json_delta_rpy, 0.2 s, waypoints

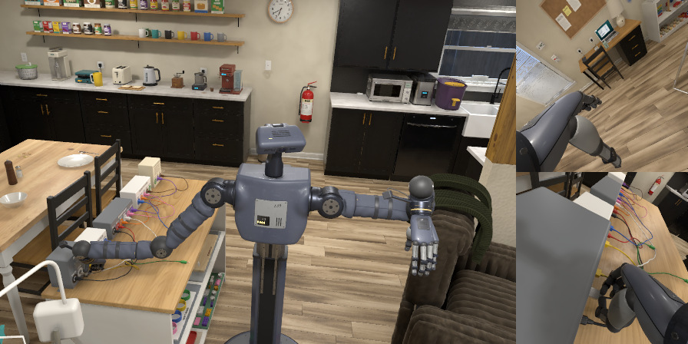R 125 -780 32, 9 -21 -97, -98 14 -12, 0, tips 16 36 107, 19 52 108, 6 44 67, -10 42 60, -22 40 55. L 410 452 472, 0 0 -100, -100 0 0, 96, tips 15 12 123, 21 -106 124, 4 -106 125, -13 -107 122, -28 -104 102. Base. Camera 1441 65 1198, -91 -8 -42, -11 99 4

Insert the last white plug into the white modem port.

{"right": {"position": {"x": -0.3, "y": -3.1, "z": -0.1}, "thumb": {"thumb_x": 1.5, "thumb_y": 3.9, "thumb_z": -1.9}, "index": {"index_x": 0.6, "index_y": -3.4, "index_z": -1.9}, "middle": {"middle_x": 0.0, "middle_y": 0.1, "middle_z": 0.2}, "ring": {"ring_x": -0.1, "ring_y": 0.0, "ring_z": 0.0}, "little": {"little_x": 0.2, "little_y": 0.0, "little_z": 0.1}}, "left": {"position": {"x": 0.1, "y": -0.5, "z": 0.2}}, "base": {"forward": -0.1, "left": 0.0, "turn_left": 0.0}}
